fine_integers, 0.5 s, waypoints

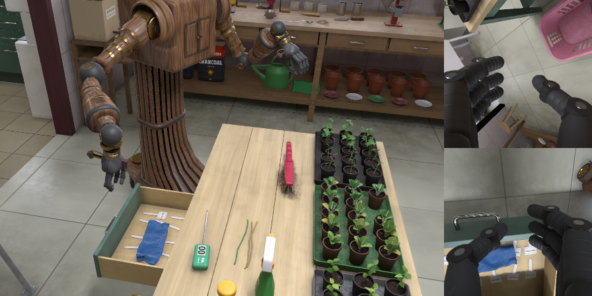R 336 -733 811, -16 4 -99, -43 90 11, 26, tips 0 -23 145, 23 21 147, 0 21 146, -23 21 147. L 558 299 996, 60 0 -80, -78 20 -59, 37, tips 0 28 145, 23 -26 146, 0 -26 146, -23 -26 147. Camera 1383 -1513 1767, -49 69 -53, 81 59 2
33639,-73322,81138,6765,-29152,-1140,2633,0,-2282,14509,2303,2073,14688,0,2120,14636,-2303,2129,14657,55763,29911,99615,-16313,20063,-5477,3652,0,2790,14462,2303,-2597,14633,0,-2632,14623,-2303,-2643,14679

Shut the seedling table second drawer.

31148,-72090,73747,7012,-31098,-1995,2649,0,-2372,14492,2303,2139,14642,0,2052,14643,-2303,2162,14657,55788,29931,99607,-16316,20065,-5478,3668,0,2799,14454,2303,-2636,14607,0,-2635,14673,-2303,-2619,14625
